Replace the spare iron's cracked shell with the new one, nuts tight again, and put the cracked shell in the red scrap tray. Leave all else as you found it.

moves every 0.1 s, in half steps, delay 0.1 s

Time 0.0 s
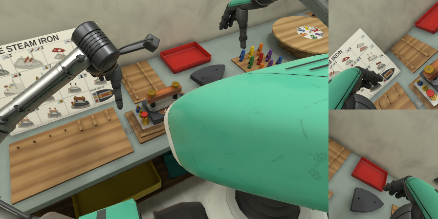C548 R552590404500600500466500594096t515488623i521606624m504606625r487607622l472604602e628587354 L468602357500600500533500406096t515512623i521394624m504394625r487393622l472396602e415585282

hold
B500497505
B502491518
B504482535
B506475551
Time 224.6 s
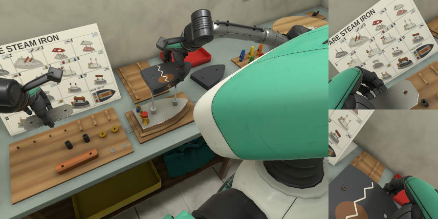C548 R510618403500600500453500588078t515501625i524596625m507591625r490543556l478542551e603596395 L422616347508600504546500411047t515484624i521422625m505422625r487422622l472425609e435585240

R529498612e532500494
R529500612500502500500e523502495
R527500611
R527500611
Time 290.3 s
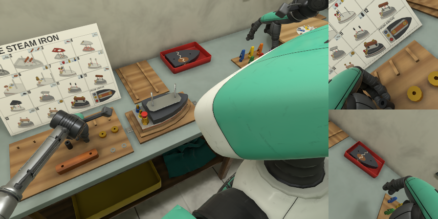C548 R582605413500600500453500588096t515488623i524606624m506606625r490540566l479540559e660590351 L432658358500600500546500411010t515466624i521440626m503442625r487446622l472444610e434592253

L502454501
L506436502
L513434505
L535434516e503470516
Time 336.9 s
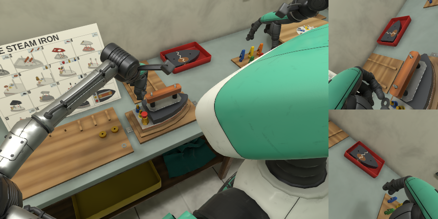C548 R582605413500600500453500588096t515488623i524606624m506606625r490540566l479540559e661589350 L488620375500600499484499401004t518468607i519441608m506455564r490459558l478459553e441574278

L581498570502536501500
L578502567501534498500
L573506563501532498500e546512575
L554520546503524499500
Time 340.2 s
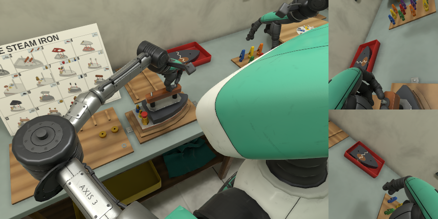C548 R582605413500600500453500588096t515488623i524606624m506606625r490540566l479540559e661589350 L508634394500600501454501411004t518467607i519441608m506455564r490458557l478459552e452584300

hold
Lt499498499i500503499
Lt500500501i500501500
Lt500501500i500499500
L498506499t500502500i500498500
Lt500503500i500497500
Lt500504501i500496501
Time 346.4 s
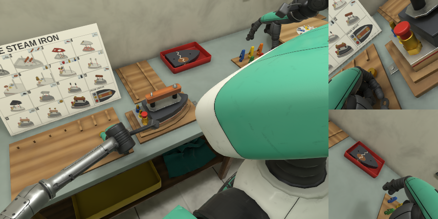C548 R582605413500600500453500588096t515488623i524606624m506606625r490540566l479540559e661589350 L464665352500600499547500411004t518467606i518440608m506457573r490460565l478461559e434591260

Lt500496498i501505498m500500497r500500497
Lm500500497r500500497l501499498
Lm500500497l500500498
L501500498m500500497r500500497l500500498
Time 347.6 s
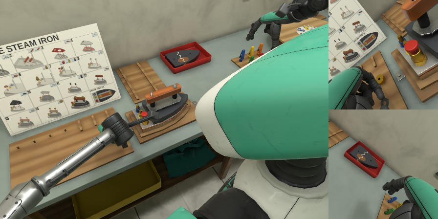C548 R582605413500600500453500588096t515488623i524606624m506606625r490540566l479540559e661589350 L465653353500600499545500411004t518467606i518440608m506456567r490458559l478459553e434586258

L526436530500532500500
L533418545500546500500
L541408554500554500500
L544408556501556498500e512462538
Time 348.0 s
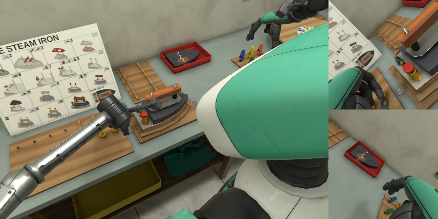C548 R582605413500600500453500588096t515488623i524606624m506606625r490540566l479540559e661589350 L470639360499600499521500402004t518467606i518440608m506456567r490459560l478459554e436580262

L546410556501558498500
L549420561500560500500
L556444572500560500500t500497498i501504498
L559474575501556498500t500496498i501505498m500500499r499499499l501500499
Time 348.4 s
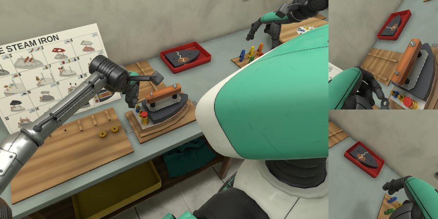C548 R582605413500600500453499588096t515488623i524606624m506606625r490540566l479540559e661589350 L482621374499600499475499403004t518467606i518440608m506456567r490459560l478459554e440576275

L547506559501540498500
L528530535502524501500m500500498r500499498l500500498
L512544515502510501500e504520518
L503542503e499514504
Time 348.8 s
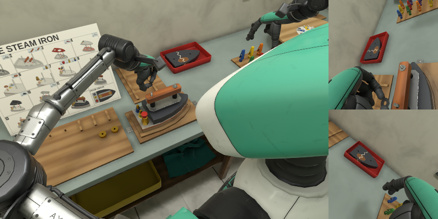C548 R582606414500600500453500588096t515488623i524606624m506606625r490540566l479540559e661589350 L489624383499600500455499411004t518467606i518440608m506456566r490458559l478459553e443580285

L500528500t500498499i501503498l501500500e498508499
L498512499500500500500m500500501r500501501l501500501e498506499
L500500500m500500502r500501502l501500502e499500497
hold
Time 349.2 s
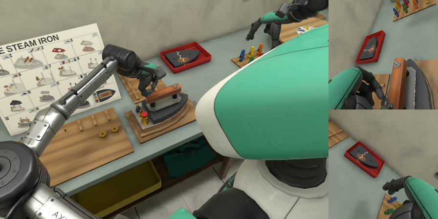C548 R582605413500600500453500588096t515488623i524606624m506606625r490540566l479540559e661589350 L489629383500600500455500411004t518467607i519440608m506456566r490458559l479459553e443581285

hold
L500504500
L500508500
L501508498
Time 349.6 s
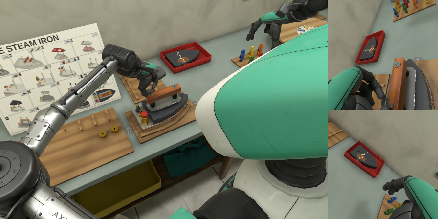C548 R582605413500600500453500588096t515488623i524606624m506606625r490540566l479540559e660590350 L489629383500600500455500411004t518467607i519440608m506456567r490459560l479459554e443582285

L501504498
hold
L500504500
L499504502
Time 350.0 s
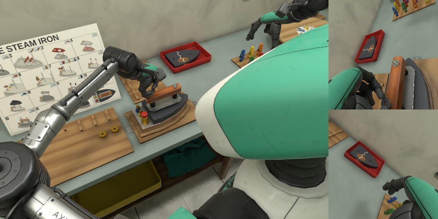C548 R582605413500600500453500588096t515488623i524606624m506606625r490540566l479540559e660590350 L489630383499600500455500411004t518467607i519440608m506456567r490459560l479459554e442582285

L499504502
L500504500
L501506498
hold
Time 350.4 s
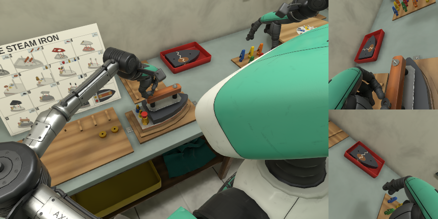C548 R582605413500600500453500588096t515488623i524606624m506606625r490540566l479540559e660590350 L489632383500600500455499411004t518467607i519441608m506456567r490459560l479459554e442583285

hold
hold
L500502500
L500504500
L501508498
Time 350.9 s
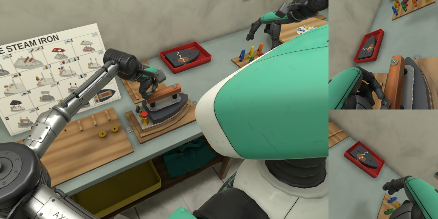C548 R582605413500600500453500588096t515488623i524606624m506606625r490540566l479540559e660590350 L489632383500600500455500411004t518467607i519441608m506456567r490459560l479459554e442583286

L501508498
L498510499
L498508499
L500506500
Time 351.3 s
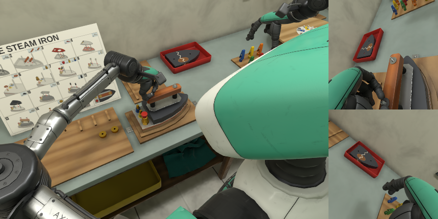C548 R582605413500600500453500588096t515488623i524606624m506606625r490540566l479540559e660590350 L489634383500600500455500411004t518467607i519441608m506456567r490459560l479459554e442584285

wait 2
Lm500500501
Lt500499500i500501500m500500501
Lt500501500i500499500m500500499
Lt500502500i500498500m500500499
Lt500503500i500497500
Lt500503500i500496500
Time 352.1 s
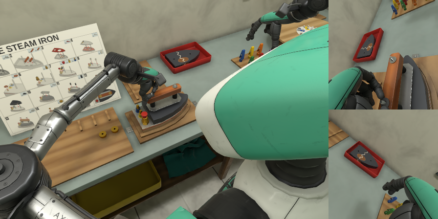C548 R582605413500600500453500588096t515488623i524606624m506606625r490540566l479540559e660590350 L489634383500600500455500411006t518469606i519439607m506456567r490459560l479459554e442584285

Lt500507501i499492501m500500501r500500501l500500501
Lt499511501i498487501m500500504r500500502l500500502
Lt498512501i497487501m500500505r500500503l500500503
Lt498510500i497489500m500500505r500500503l500500502
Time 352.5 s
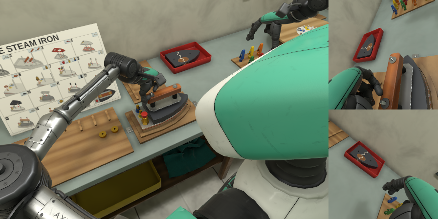C548 R582605413500600500453500588096t515488623i524606624m506606625r490540566l479540559e660590350 L489634383500600500455500411021t517478606i517429607m506456570r490459562l479459556e442584285

Ll500500502
Lt500501500i500500501m500500502r500501503l500501502
Lt501496499i501506499m500500499r500501501l500501501
Lt501494499i501508499m500500497r500500497l500500498
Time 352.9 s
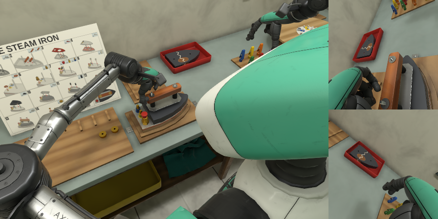C548 R582605413500600500453500588096t515488623i524606624m506606625r490540566l479540559e660590350 L489634383499600500455500411024t516481606i517427607m506456573r490460565l478460559e442584286

Lr500500497l501500497
L501498498m500500497r500500497
L501486498m500500497r500500497l501499498
L501470498m500500497l500500498
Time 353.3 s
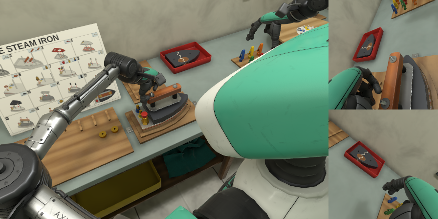C548 R582606413500600500453500588096t515488623i524606624m506606625r490540566l479540559e660590350 L489634383500600499455499411019t517477605i517428607m506456569r490460561l479460556e442584286

L501450498t500498500i501504499m500500497r500500497l500500498
L501442498t500501501i500498501m500500506r500500505l500501505e504472495
L501450498t500502501
L500472500i499497501l500501505
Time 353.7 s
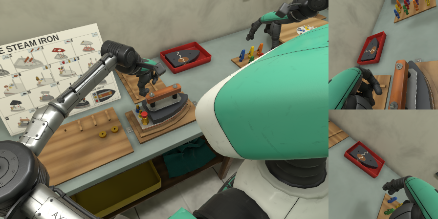C548 R582605413500600500453500588096t515488623i524606624m506606625r490540566l479540559e661589350 L489623383500600500455500411019t517477606i517429607m506456572r491460564l479461558e443579285

Lm500500502
Lr500500501
Li500499501
Lt501503506i499495508
Lt502513515i498484516
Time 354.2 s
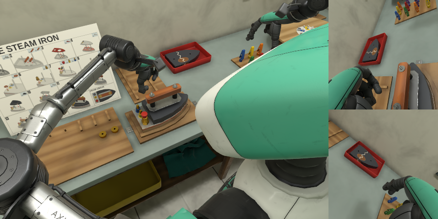C548 R582605413500600500453500588096t515488623i524606624m506606625r490540566l479540559e661589350 L489623383500600500455499411021t517478607i517428608m506456574r491460566l479461560e443579285

Lt499523517i498471514
Lt497529510i500474507
Lt499521503
Lt500510500
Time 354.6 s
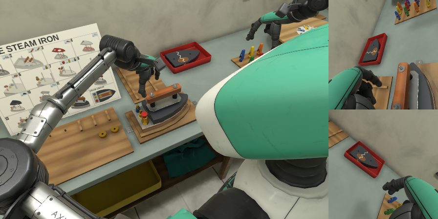C548 R582605413500600500453500588096t515488623i524606624m506606625r490540566l479540559e661589350 L489623383500600500455499411067t516508624i515396624m506456574r491460566l479461560e443579285

Lt499503499i500499500
Lt499502499i500499500
Lt499498501i500503501
L489498494500494500500t500499501i500502501
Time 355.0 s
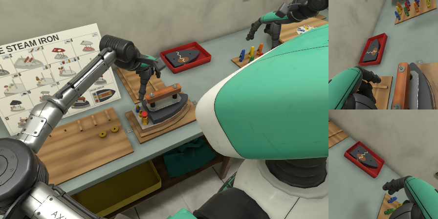C548 R582605413500600500453500588096t515488623i524606624m506606625r490540566l479540559e661589350 L489623383500600500455499411071t515512623i515394624m506456574r491460566l479461560e443579285

L475494487500486500500t500496501i500501500
L464490481502480501500i500502501
L460490480502480501500i500501500
L458496479500478500500t500498500i500502500
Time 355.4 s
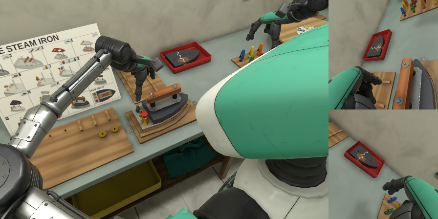C548 R582605413500600500453500588096t515488623i524606624m506606625r490540566l479540559e661589350 L483621380499600501464500407065t515507624i515399625m506456574r491460566l479461560e441578280

L458502479500476500500t500494501i500505501m500500499r500500499l500500499
L464506481502478501500t500496500i500504500m500500501r499500500l501500500e490494467
L467510484502480501500t500497501i500504501m499500500e493494472
L469516485500480500500t500501500i500499500m500500501r500500501e493500477
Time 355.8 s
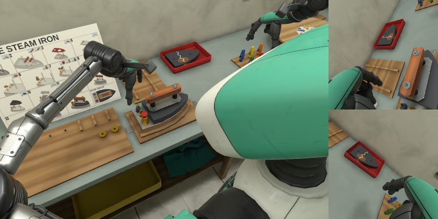C548 R582606413500600500453500588096t515488623i524606624m506606625r490540566l479540559e661590350 L475622377499600501480501402058t516503625i515404626m506456574r490460565l479461559e439577273

L469520485500480500500t500496500i500504500e493502477
L469524485502480501500t500497499i500503499e493504477
L469526485502480501500t500496499i500503499e493504477
L467528484500480500500t500497500i500503500
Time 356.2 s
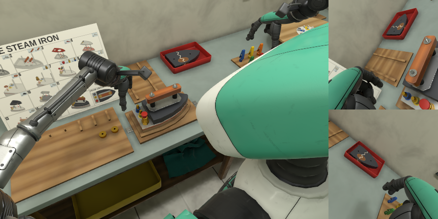C548 R582605413500600500453500588096t515488623i524606624m506606625r490540566l479540559e661589350 L469626374499600502494502400053t516500624i515407625m506456575r490460566l479461560e437578268

L467526484500478500500t500494500i500506500
L467528484502478501500t500494500
L469528485502478501500i500505500
L469528485502480501500t499495500i499505500
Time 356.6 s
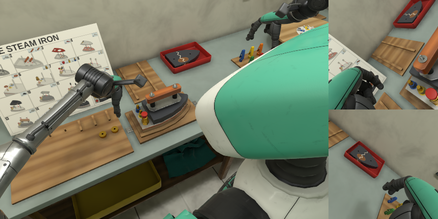C548 R582605413500600500453500588096t515488623i524606624m506606625r490540566l479540559e661589350 L462632371499600503509503400044t516494624i515413625m506456575r490460566l479461560e436580264

L469528485502480501500t499495500i499505500
L470528483500480500500i500505500
L468528483500478500500t500496500i500505500
L467528484502478501500t500496500i500505500
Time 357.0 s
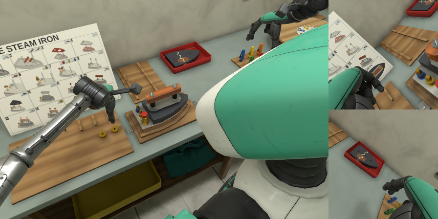C548 R582605413500600500453500588096t515488623i524606624m506606625r490540566l479540559e661589350 L456638367499600503524503403036t515489624i515419625m506456575r490460566l479461560e435582261

L469526485502478501500t500496500i500505500e498508489
L469526485502480501500t500497500i500505500e498502487
L471528486502482501500t500496500i500505500
L474530489500482500500t500496500i500505500
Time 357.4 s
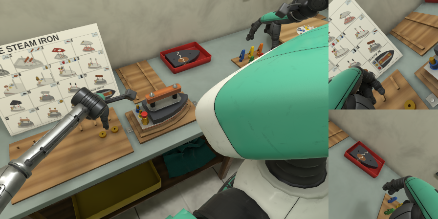C548 R582605413500600500453500588096t515488623i524606624m506606625r490540566l479540559e661589350 L449644365498600505538505408029t515485624i515425625m506456575r490460566l479461560e435584258

L479534488500484500500t500496500
L486540493500490500500t500496500
L493546495t500499500i500502500
L498534499t501495499i501506499m500500498r500500498l500499498
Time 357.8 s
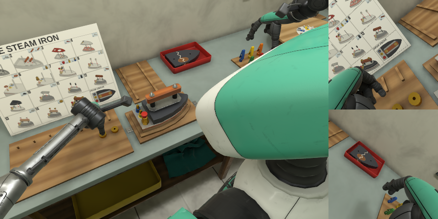C548 R582605413500600500453500588096t515488623i524606624m506606625r490540566l479540559e661589350 L445653363498600504547505412022t515480624i515429625m506456575r490460566l479461560e434587258

L500516500t500498500i500499500m500500499r499500500l499500500
Li500498500
Lm500500501r500500501l500500501
hold
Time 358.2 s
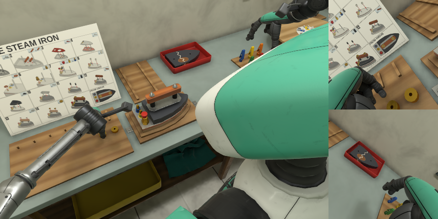C548 R582605413500600500453500588096t515488623i524606624m506606625r490540566l479540559e661589350 L445655363498600504547505412020t515478624i515428625m507456574r490460566l478461560e434588258

L500508500
L500520500502498501500
L501526498
L501522498
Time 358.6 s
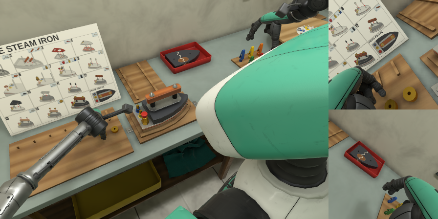C548 R582605413500600500453500588096t515488623i524606624m506606625r490540566l479540559e661589350 L445658363497600505547505412021t515478624i515428625m507456574r490460566l479461560e434590259

L500512500
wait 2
Lt500499500i500501500
Lt500493500i500506500
Lt500489500i500511500
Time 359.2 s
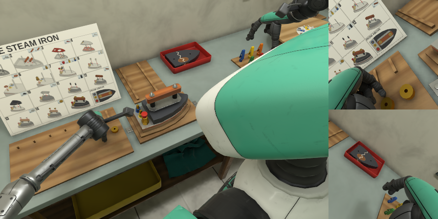C548 R582605413500600500453500588096t515488623i524606624m506606625r490540566l479540559e661589350 L445660363497600505547506412020t515478624i515429625m507456574r490460566l479461560e434591259

Lt500496499i500503499
Lt500501500i500501500
Lt501496499i501505499
Lt501489497i501512497m500500497r500500497l500500497
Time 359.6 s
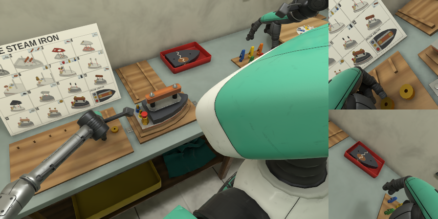C548 R582605413500600500453500588096t515488623i524606624m506606625r490540566l479540559e661589350 L445660363497600505547506412012t515473624i515434625m507456574r490460566l479461560e434591259

Lt502482495i503518494l501500497
Li502516495m500500497r500500497
Lm500500497r500500497l501499497
Lm500500497
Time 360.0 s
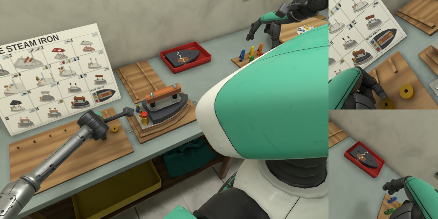C548 R582605413500600500453500588096t515488623i524606624m506606625r490540566l479540559e661589350 L445660363497600505547506412009t515470624i516437625m507456571r490460563l479461557e434591259

Lt501484495m500500497r500500497
Lm500500497r500500497l500500498
hold
L500482500m500500497r500499497l500500498
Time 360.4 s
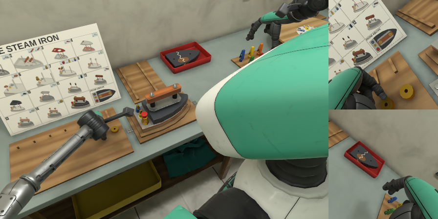C548 R582605413500600500453500588096t515488623i524606624m506606625r490540566l479540559e661589350 L445660363497600505547506412009t515470624i515437625m507456567r490460559l479460553e434591259

L501460498e501478492
L504442501m500500497l500499498
L508434503500498500500
L525430513500490500500m500499498r499499499
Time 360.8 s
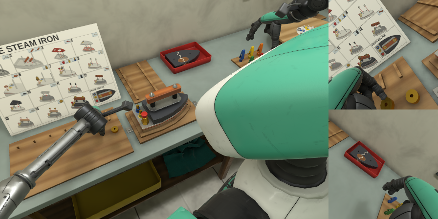C548 R582605413500600500453500588096t515488623i524606624m506606625r490540566l479540559e661589350 L446648363497600505549506413009t515470624i515437625m507456564r490459557l478459551e434586258

L545430522498482499500
L565430531498474499500e516458565
L576430537500470500500e524454578
L582430539500468500500e533454588
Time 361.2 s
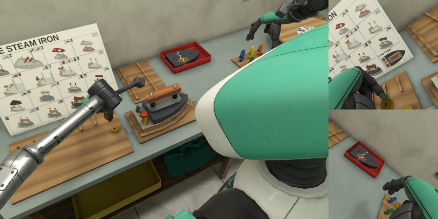C548 R582605413500600500453500588096t515488623i524606624m506606625r490540566l479540559e661589350 L460634369497600505564506423009t515470624i515437625m507455563r490458556l478459551e437579269

L582430539500468500500e540452592
L584436539500468500500e553456592
L587442541500468500500e565458594
L592458545498468499500
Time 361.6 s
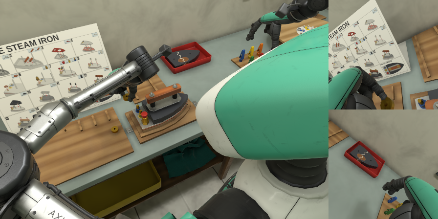C548 R582606413500600500453500588096t515488623i524606624m506606625r490540566l479540559e661589350 L477621378496600504580506440009t515470624i515437625m507455563r490458556l478459551e448569288

L596476546498468499500
Rl500499500 L600490547500468500500
L601496545500468500500
L597500544500470500500e606504579
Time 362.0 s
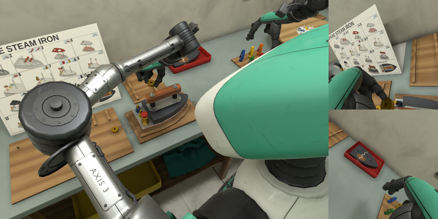C548 R582605413500600500453500588096t515488623i524606624m506606625r490540566l479539559e660590350 L497619387495600502592505461009t515470624i515437625m507455563r490458556l478459551e466568308

L591502542500472500500e609504565
L567512532502480501500e580512545
L537526517502488501500e544518526
L513522506
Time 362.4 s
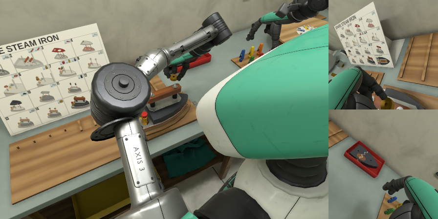C548 R582605413500600500453500588096t515488623i524606624m506606625r490540566l479539559e661589350 L509622393494600501596506472009t515470624i515437625m507455563r490458556l478459551e483570318

hold
hold
hold
L499504497500502500500
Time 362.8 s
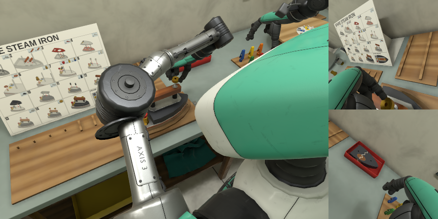C548 R582605413500600500453500588096t515488623i524606624m506606625r490540566l479539559e661589350 L510623393495600502596506473009t515470624i515437625m507455563r490458556l478459551e484571318

L495508496498502499500e489516501
L497508497e489522502
L498506499e493516502
L498504499e496508501
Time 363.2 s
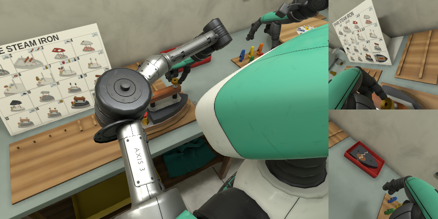C548 R582605413500600500453500588096t515488623i524606624m506606625r490540566l479539559e661589350 L509625393495600501596505472009t515470624i515437625m507455563r490458556l478459551e482574319

L497506497
L499506497
L500510500
L502512501
